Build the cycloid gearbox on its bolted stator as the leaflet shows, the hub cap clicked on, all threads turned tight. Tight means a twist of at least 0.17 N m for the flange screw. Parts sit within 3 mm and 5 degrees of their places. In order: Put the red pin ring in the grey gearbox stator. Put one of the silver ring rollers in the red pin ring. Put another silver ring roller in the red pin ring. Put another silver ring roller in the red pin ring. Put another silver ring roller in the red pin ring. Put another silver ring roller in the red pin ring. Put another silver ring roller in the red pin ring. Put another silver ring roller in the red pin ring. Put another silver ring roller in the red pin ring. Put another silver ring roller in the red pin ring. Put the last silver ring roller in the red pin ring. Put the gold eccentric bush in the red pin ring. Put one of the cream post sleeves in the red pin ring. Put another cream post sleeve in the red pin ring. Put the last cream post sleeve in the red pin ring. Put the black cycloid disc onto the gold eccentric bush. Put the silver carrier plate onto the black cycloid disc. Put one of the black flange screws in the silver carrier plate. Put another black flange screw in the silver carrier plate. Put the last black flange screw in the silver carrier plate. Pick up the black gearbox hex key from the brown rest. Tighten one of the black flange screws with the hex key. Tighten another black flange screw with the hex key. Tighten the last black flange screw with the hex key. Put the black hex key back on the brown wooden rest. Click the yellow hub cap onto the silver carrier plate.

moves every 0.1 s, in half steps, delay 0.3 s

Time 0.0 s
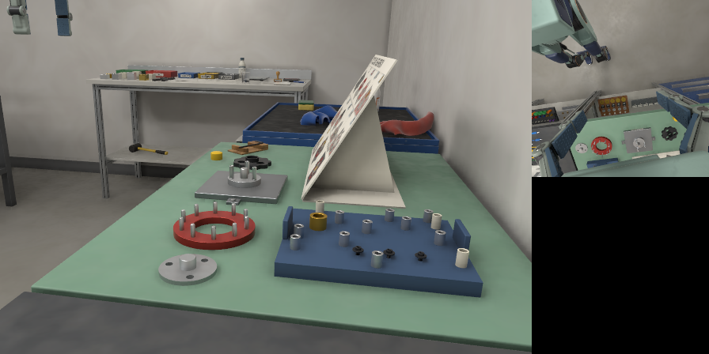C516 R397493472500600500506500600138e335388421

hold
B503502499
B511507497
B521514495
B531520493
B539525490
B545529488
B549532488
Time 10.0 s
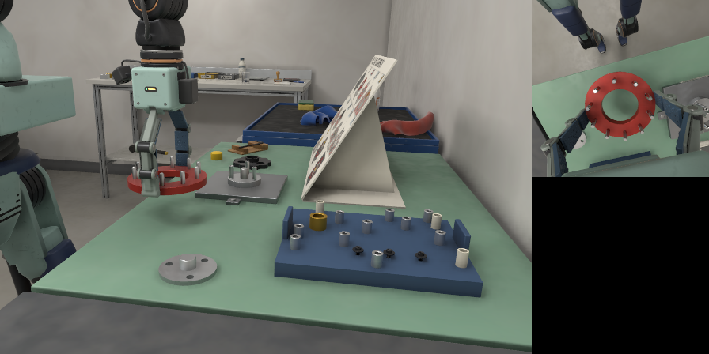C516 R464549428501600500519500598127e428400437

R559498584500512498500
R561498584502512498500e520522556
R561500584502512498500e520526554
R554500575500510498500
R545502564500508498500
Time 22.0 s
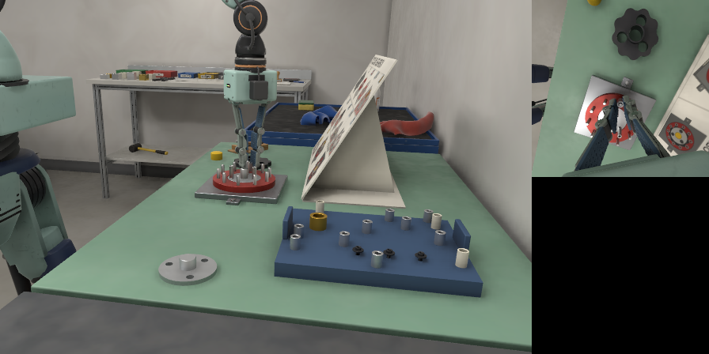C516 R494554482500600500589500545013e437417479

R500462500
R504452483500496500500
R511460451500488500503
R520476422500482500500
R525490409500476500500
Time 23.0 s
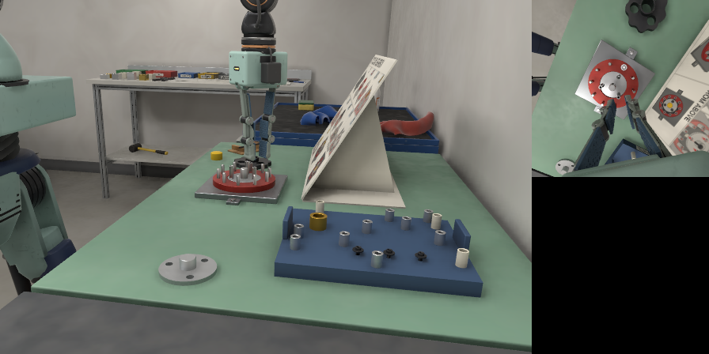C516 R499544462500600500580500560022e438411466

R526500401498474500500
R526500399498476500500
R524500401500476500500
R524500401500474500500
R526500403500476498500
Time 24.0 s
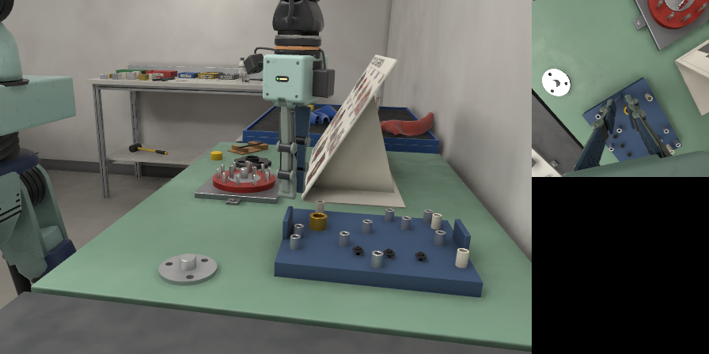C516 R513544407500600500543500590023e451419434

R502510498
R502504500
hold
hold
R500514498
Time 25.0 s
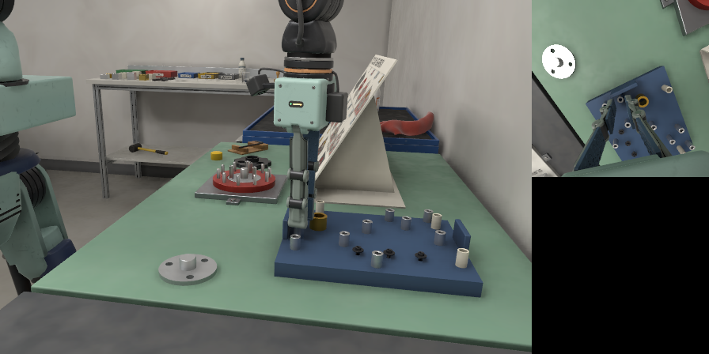C516 R516552398500600500536500593022e455425428

hold
R500500500500500500488
hold
hold
hold
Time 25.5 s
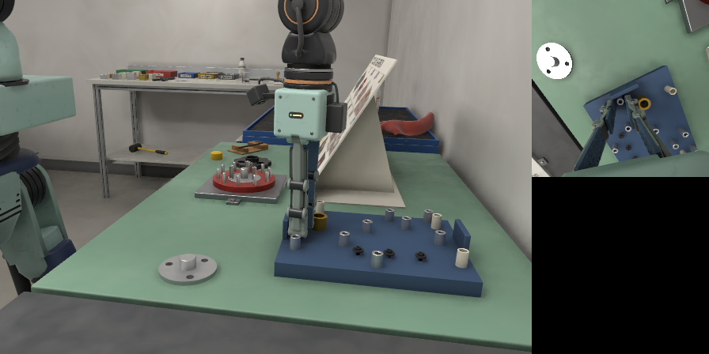C516 R516554398500600500536500593022e456427428

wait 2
R500474500
R500448502
R499434506
R498436516
R493456549
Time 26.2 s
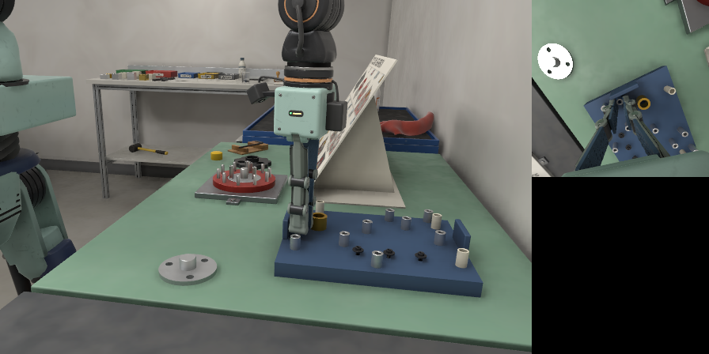C516 R516552398500600500536500593013e455426428

R486480582
R484496600
R482502602
R480506603
R483506606
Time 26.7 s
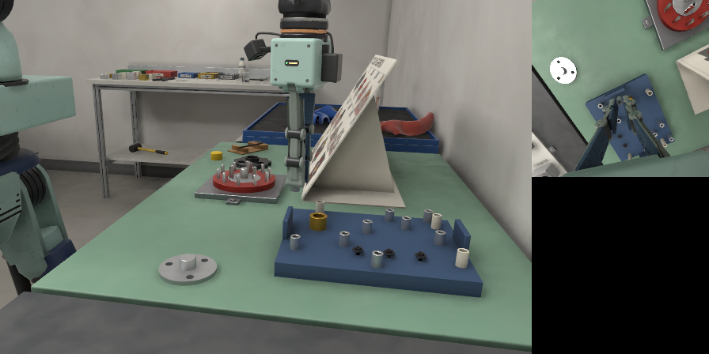C516 R514539406500600500536500593013e448416435

R483504606e486492558
R483504604
R483504604
R483504604
R483506604
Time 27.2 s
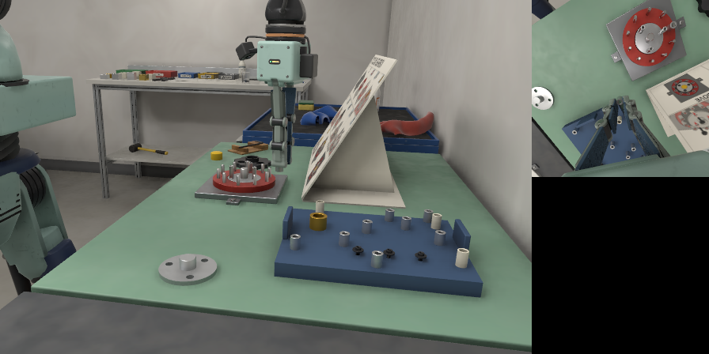C516 R509540437500600499536500593013e444412450

R482506602
R485510592
R488516576
R493524547
R496526521
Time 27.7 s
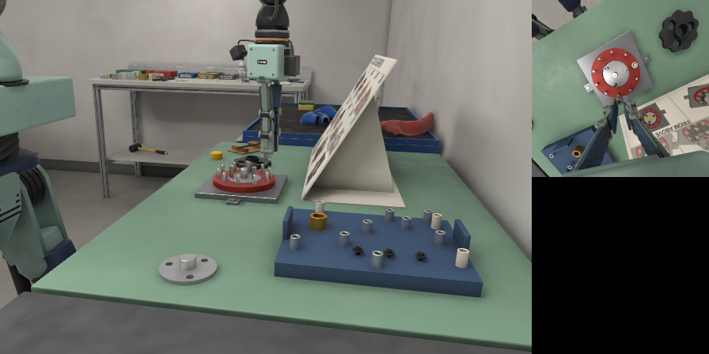C516 R504541466500600499536501593013e440412464

R498518504
R500508500
R500504500
hold
hold
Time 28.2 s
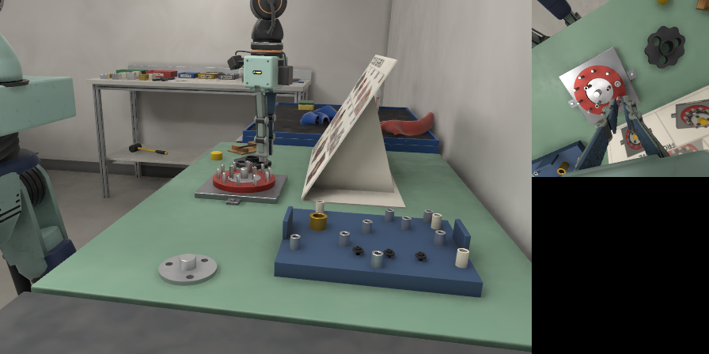C516 R502547478500600500536500593013e441415470

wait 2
R500502500
R500504500
R500516500
R500526500
R502526500
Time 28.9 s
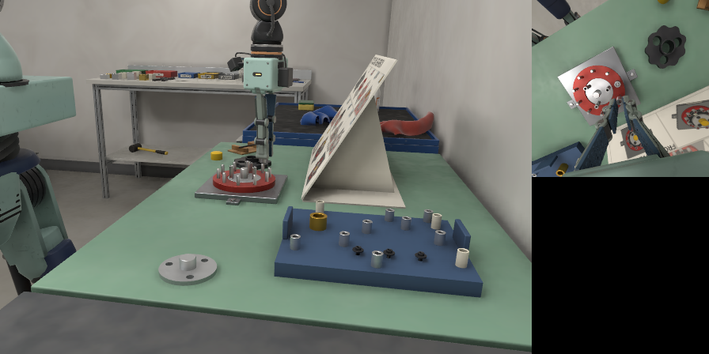C516 R502547478500600500536500593013e441415470

R502520500
R500510500
hold
hold
R500500500500500500510
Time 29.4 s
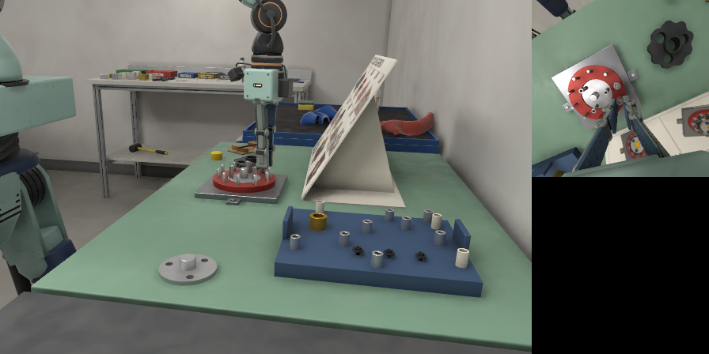C516 R502553478500600500536500593013e444418470

R500500500500500500505
hold
hold
R500488500
R500466500
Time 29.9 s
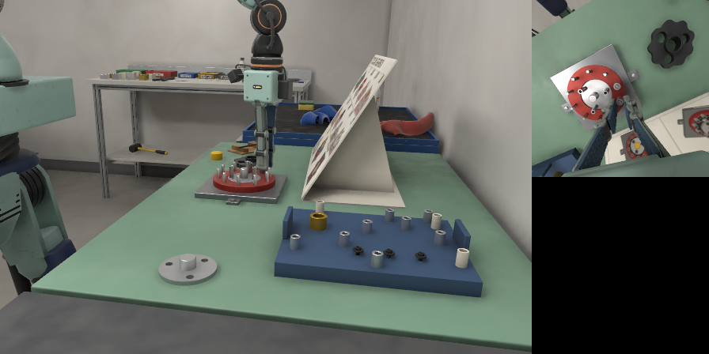C516 R502553478500600500536500593018e444418470

R504454481500500500503
R511460449
R518478420
R521492407
R526498405
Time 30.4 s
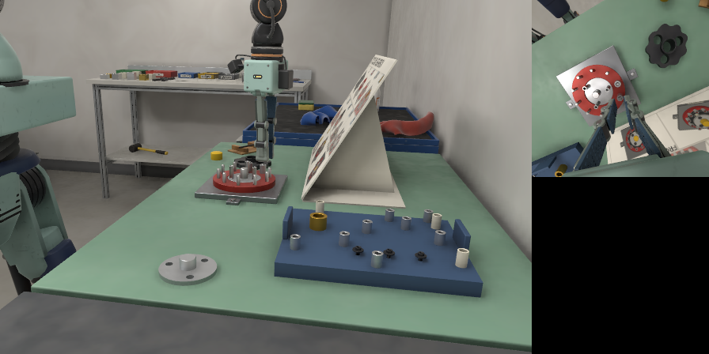C516 R502548477500600500536500593019e441415469

R535500406
R545500411
R556502418
R566500423
R573500430
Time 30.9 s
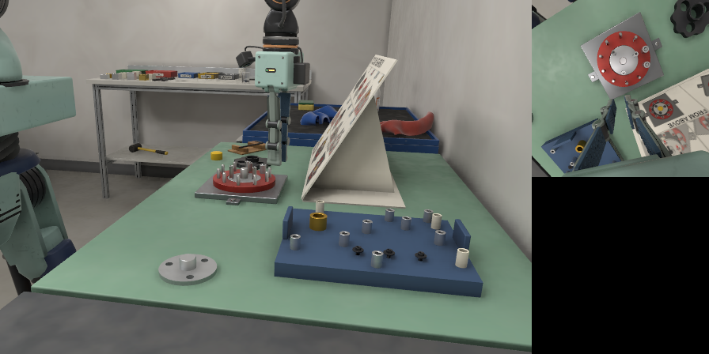C516 R509544452500600500536500593022e445415456

R578500436
R582502441
R585502445
R585502445
R579506450
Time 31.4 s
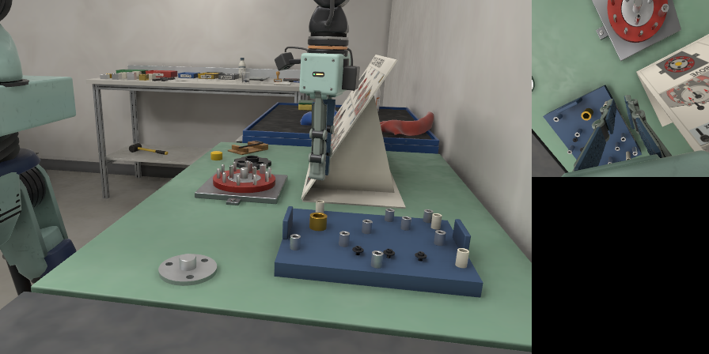C516 R528544431499600500536500593022e456426445

R568516459
R547524471
R523528488
R508520499
R502510500
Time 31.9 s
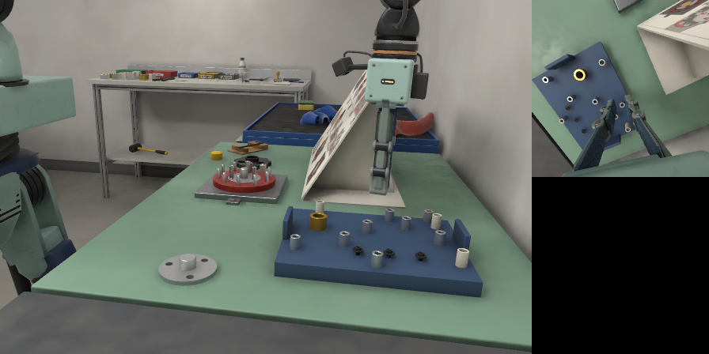C516 R549546417499600500536500593022e468451435

R500504500
hold
hold
hold
hold
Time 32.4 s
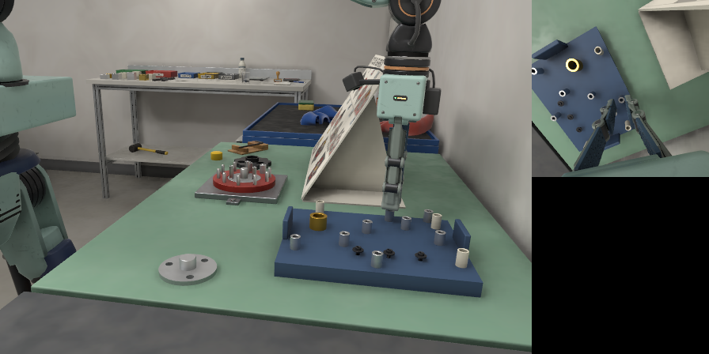C516 R552550416500600500536500593022e469457433

R500508502
R500518504
R498520504
R500514502
R500508500
hold
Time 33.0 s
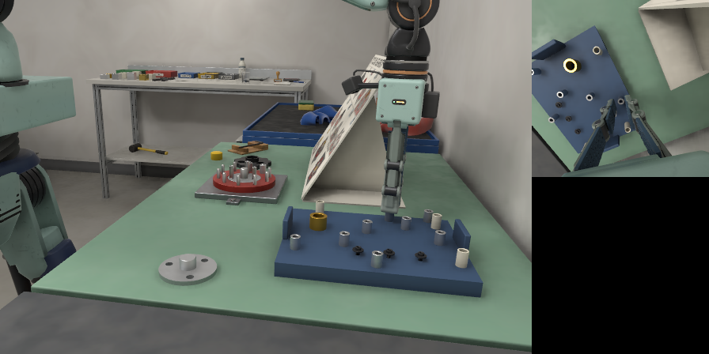C516 R552552416500600500536500593022e470458433

hold
R500500500500500500489
hold
hold
hold
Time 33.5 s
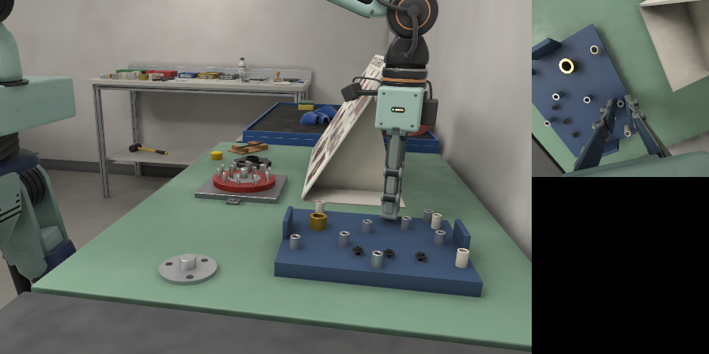C516 R552554416500600500536500593022e470459433

hold
hold
R500474500
R496448502
R481440514
R462450526
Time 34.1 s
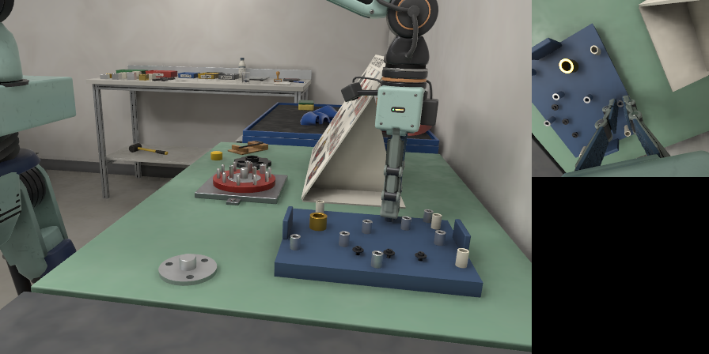C516 R552554416500600500536500593013e470459433

R440470542e466404542
R421488554e457404549
R412496563e453412547
R412498563
R414500565
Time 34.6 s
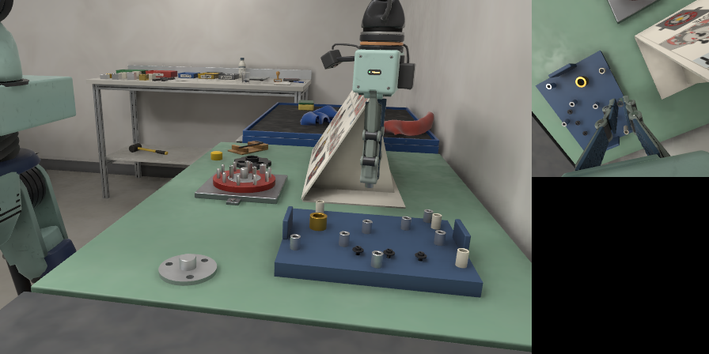C516 R542542423500600500536500593013e464440439

R419500571
R428500578
R437500587
R447500592
R457502595
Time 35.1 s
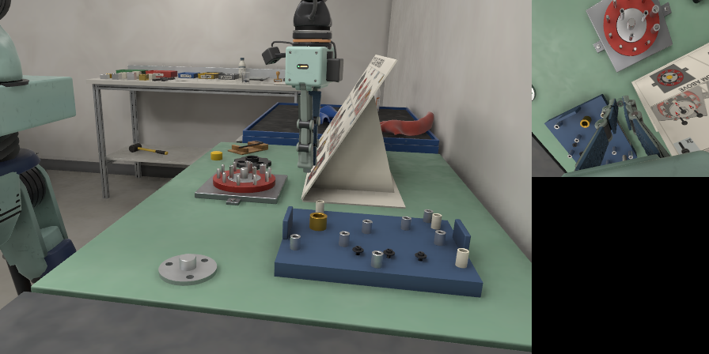C516 R519542442501600500536500593013e450419450

R465508590
R472514575
R484520544
R494524519
R499518506
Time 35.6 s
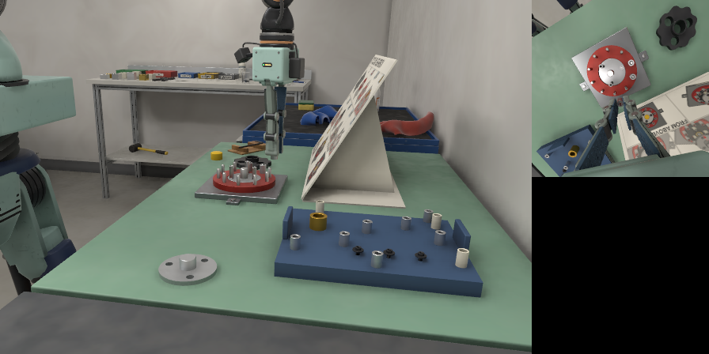C516 R506543467500600500536500593013e442413463

R500510502
hold
R500502498
hold
hold
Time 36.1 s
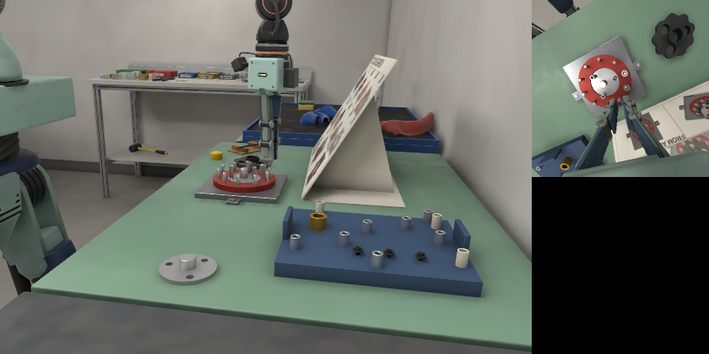C516 R505547471500600500536500593013e443415466

hold
R502502500
R502504500
R502516500
R500526500
R500528500
R502520500
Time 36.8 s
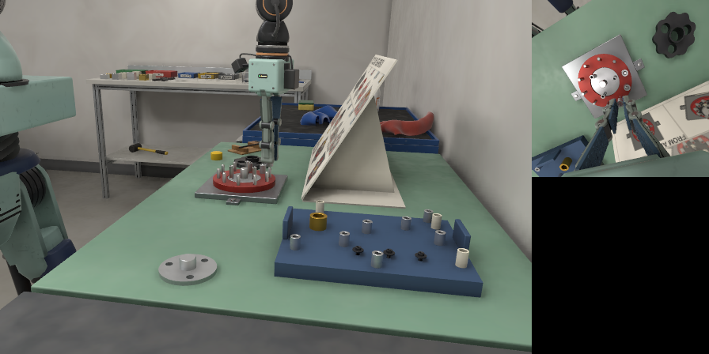C516 R505548471500600500536500593013e443416466

R502510500
hold
R500500500
hold
R500500500500500500506
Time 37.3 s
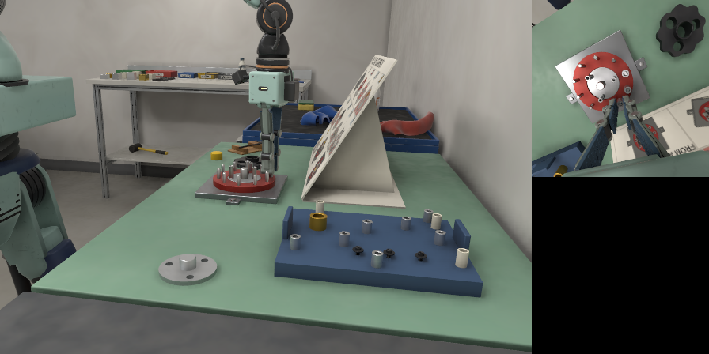C516 R505553471500600500536500593013e446419466

hold
hold
hold
R500496500
R500474500
R503454494
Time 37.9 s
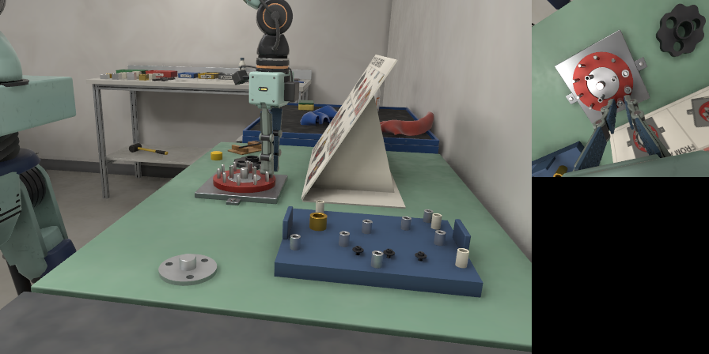C516 R505553471500600500536500593019e446419466

R514456464500498500503
R529472435500496500500
R540486416500496500500
R543496407500496500500
R545500407500494500500
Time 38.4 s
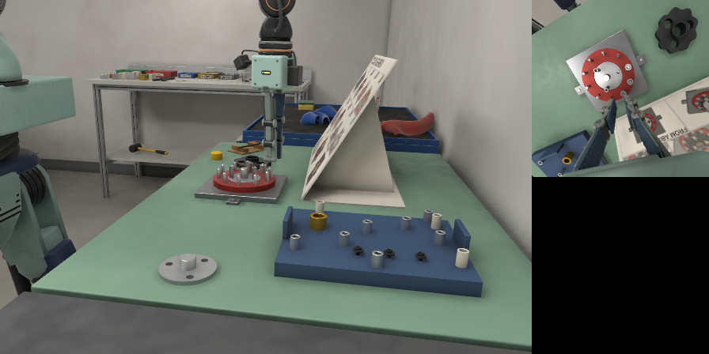C516 R507545466500600500535500594022e443415464

R547502407500494500500
R549500409500494500500
R549500409500494500500
R549500411500494498500
R553500408500496498500
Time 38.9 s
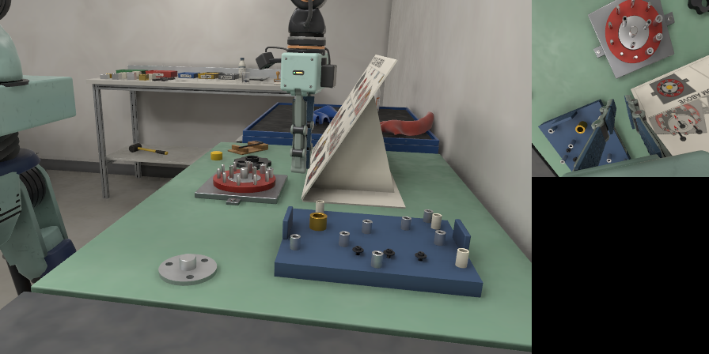C516 R520544440500600500530500595022e450419451

R551502410498496500500
R551504410498494500500
R544512423500496498500
R536520436500496498500
R520526464
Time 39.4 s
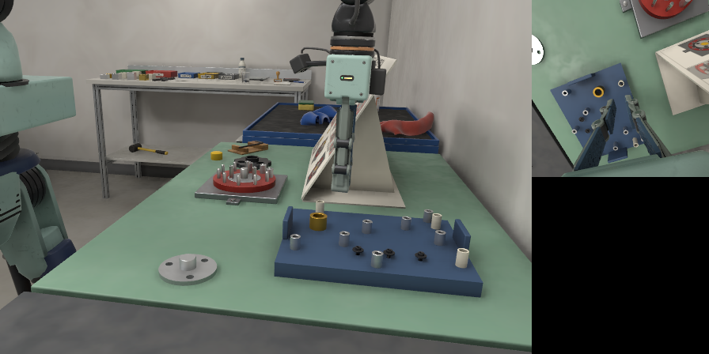C516 R534544415499600500525500597022e459431436

R509526489
R502518500
hold
R500502500
hold
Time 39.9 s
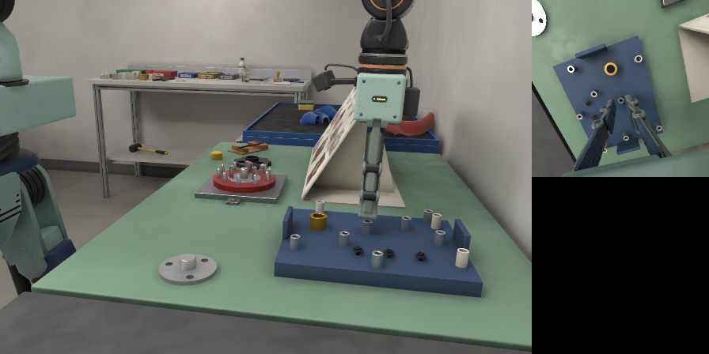C516 R540550404499600500523500597022e464443428

hold
R500510500
R500518500
R500518500
R502514500
hold
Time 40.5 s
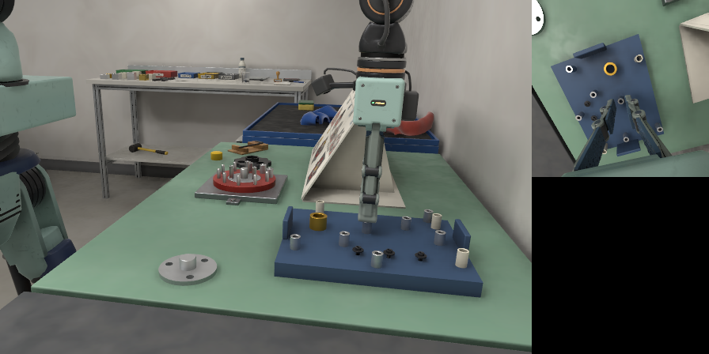C516 R540551404500600500523500597022e465444428

hold
hold
R498500500500500500489
hold
R500500500
hold
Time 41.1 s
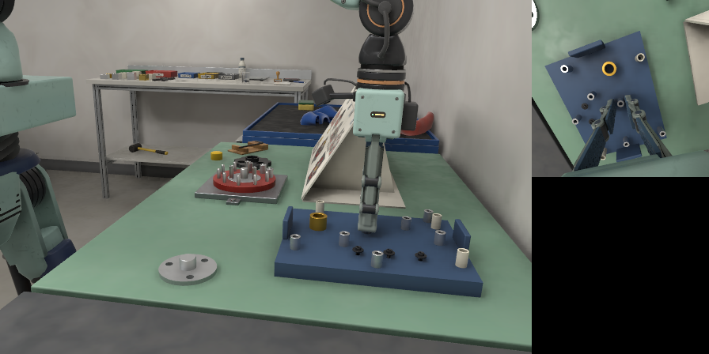C516 R540554404500600500523500597022e465446428

hold
hold
R500476500500500500497
R498450502
R489442515e484456520
R479450532500500500500
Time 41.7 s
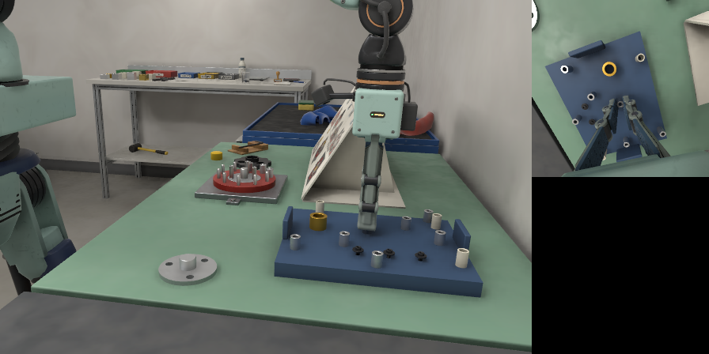C516 R540554404500600500523500597013e465446428

R466468558
R453486575
R447496588
R445498588
R444500586
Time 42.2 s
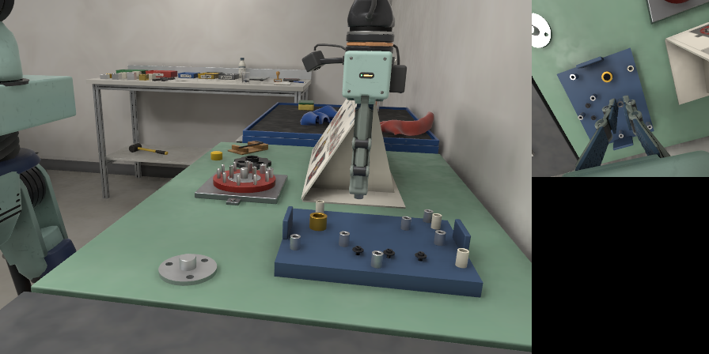C516 R537542409501600500523500597013e460433433

R446500586
R445500588
R444498586
R444500586
R448502584
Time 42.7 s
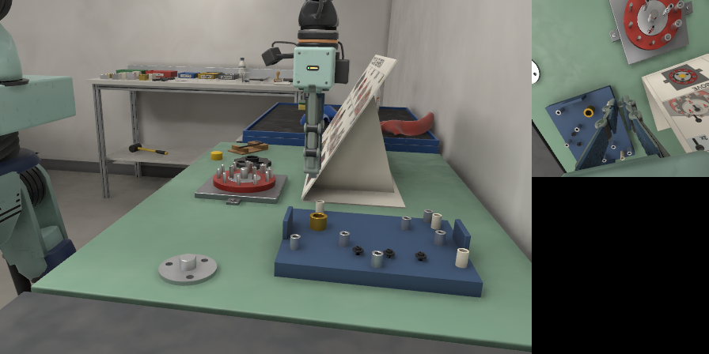C516 R521542435501600500523500597013e451419446

R453508575
R462514560
R476520537
R489522515
R498518504
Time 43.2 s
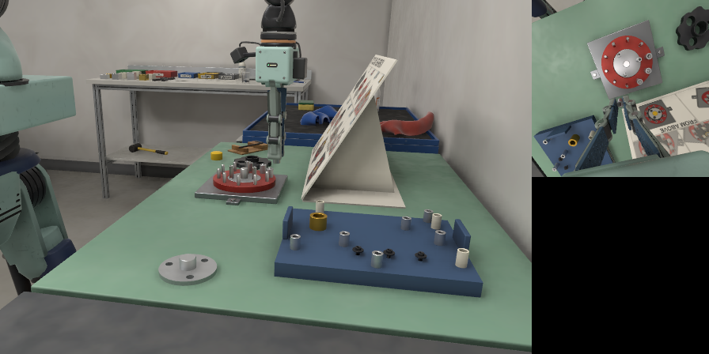C516 R507542456501600500523500597013e442412458

R502510500
hold
R500502500
hold
hold
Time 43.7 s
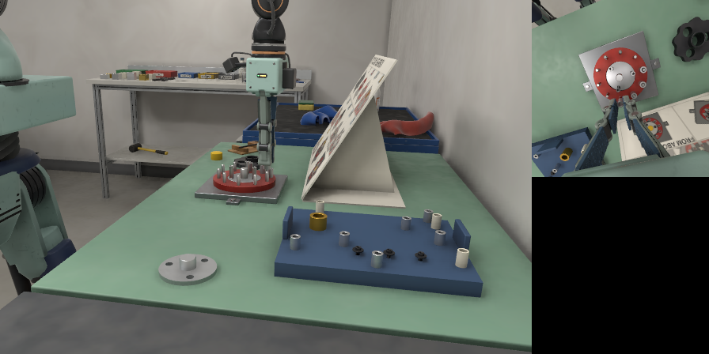C516 R503547463500600500523500597013e443413460

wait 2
R500504502
R500516502
R500526502
R502526500
R502520500
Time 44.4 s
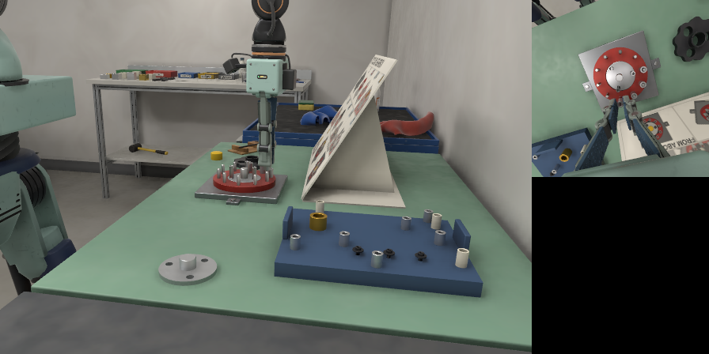C516 R503548463500600500523500597013e443414460

R500512500
hold
hold
R500500500500500500506
hold
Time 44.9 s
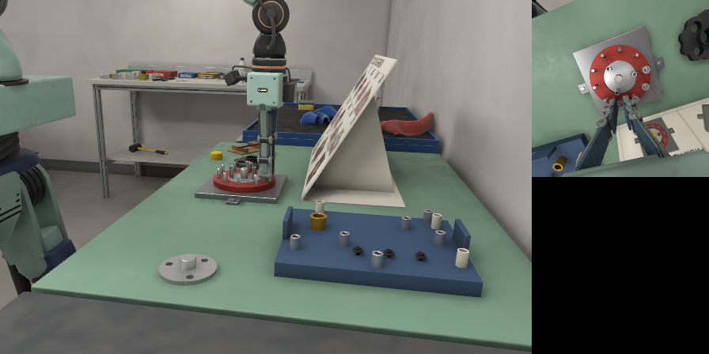C516 R503553463500600500523500597013e446417461

hold
hold
R500496500
R500476500
R501456492
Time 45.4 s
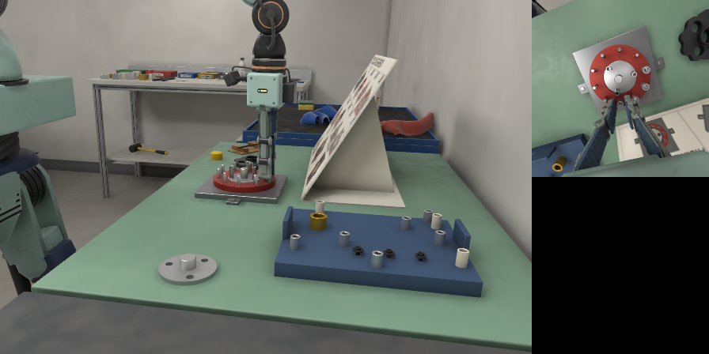C516 R503553463500600500523500597019e446417461

R504456463500500500503
R509468433
R511484412
R512496404
R514502400
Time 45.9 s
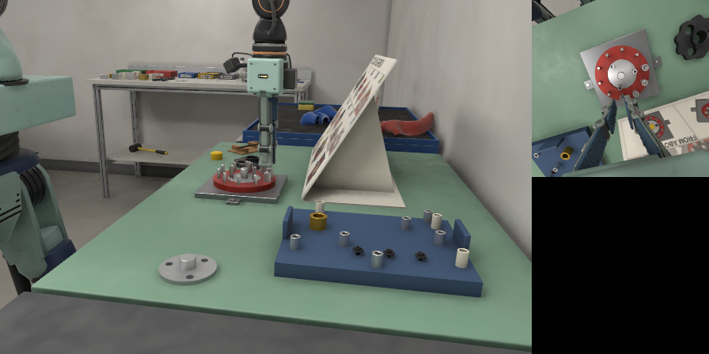C516 R504547462500600500523500597020e443413459

R514502398
R514500398e512512457
R514498398
R512500400
R512500400
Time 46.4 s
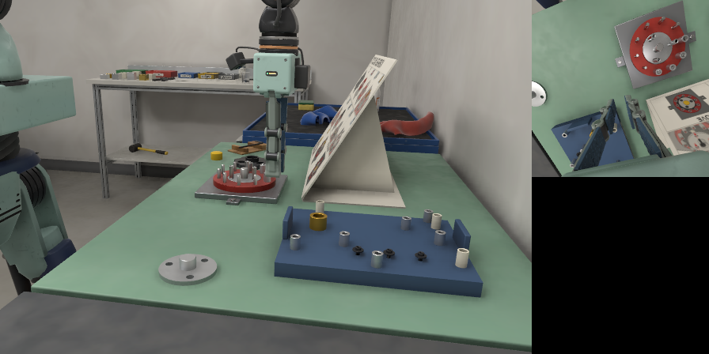C516 R507544437500600500523500597022e445413445

R514500398
R512502402
R511504412
R509506427
R505512455
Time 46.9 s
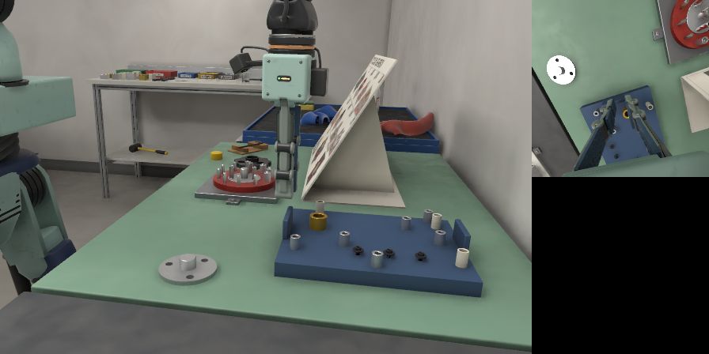C516 R511544406500600500523500597022e449418431

R504518481
R502514496
R500506500
hold
hold
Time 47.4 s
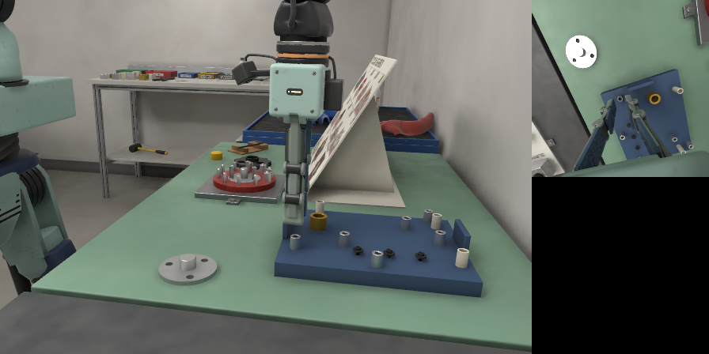C516 R513546390500600500523500597022e452423422

hold
R500516500
R500530498
R500532498
R500526500
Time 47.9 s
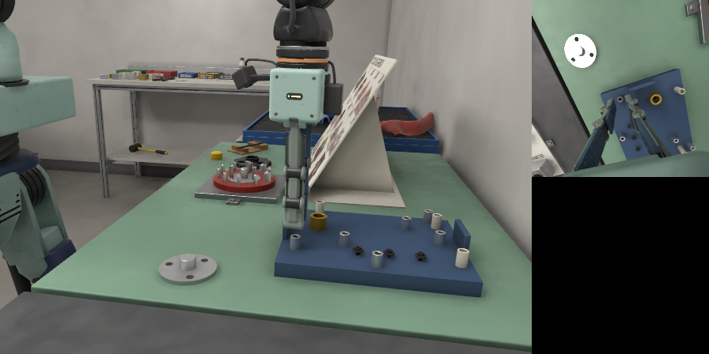C516 R513548389500600500523500597023e452424422

R500512500
R500504500
hold
R500500500500500500489
hold
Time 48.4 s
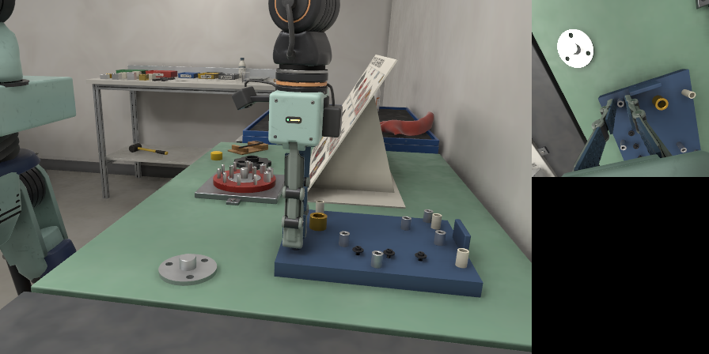C516 R513554389500600500523500597022e454427421

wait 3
R500500500500500500497
hold
hold
R500474500
R500448502
R499432506
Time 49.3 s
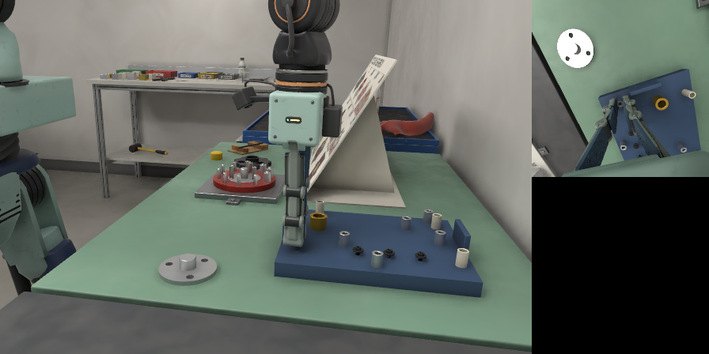C516 R513554389500600500523500597014e454427421

R496434517500498500500
R489458549500494500500
R482480582500492502500
R478496601500490502500
R476504603500488500500
